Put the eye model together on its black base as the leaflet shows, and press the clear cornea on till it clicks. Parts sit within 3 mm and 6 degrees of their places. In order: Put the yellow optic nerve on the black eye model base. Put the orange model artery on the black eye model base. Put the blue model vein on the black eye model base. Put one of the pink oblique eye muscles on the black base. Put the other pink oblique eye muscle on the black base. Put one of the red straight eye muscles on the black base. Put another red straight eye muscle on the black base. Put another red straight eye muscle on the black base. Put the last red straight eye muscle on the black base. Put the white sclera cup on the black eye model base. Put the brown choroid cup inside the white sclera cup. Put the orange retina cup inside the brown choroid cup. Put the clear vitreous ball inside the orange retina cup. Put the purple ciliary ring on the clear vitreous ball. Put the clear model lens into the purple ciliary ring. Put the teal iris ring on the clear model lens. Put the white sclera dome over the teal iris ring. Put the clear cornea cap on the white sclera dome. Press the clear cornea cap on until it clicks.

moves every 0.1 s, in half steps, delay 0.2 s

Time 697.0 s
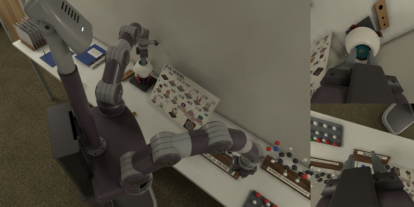C553 R604764344500600500403500525052e552660336 L490770539501600499483501599035e473675484

L502492495
L502496495
L502502493
L500506496
L499504496
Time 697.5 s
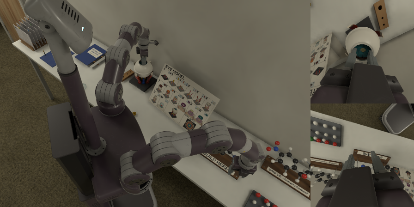C553 R604764344500600500403500525052e552660336 L491770539500600500483500599035e474674484

L499504496
hold
hold
L499500496
L499496496
L498492501
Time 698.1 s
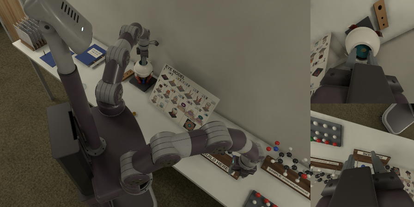C553 R604764344500600500403500525052e552660336 L491770539499600501483499599035e474674484

L496492506
L496496506
L497502503
L498504501
L497506499
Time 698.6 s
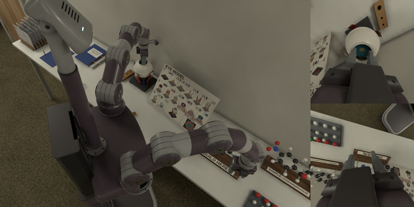C553 R604764344500600500403500525052e552660336 L490770540500600499483501599035e474675484

hold
hold
hold
L499502498
L499498496
L500496494
